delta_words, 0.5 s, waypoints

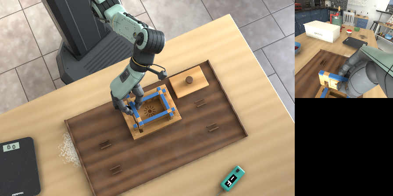R -52 1150 278, 19 89 -41, -92 1 -40, 7, tips 19 41 148, 31 66 150, 8 68 150, -14 52 67. Base. Camera 1315, 0 96 26, 100 0 0

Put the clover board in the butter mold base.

R left 2 down 31 cw 1 tipright 1 close 7t501511497i499494498m499495498r500500500 B500500500
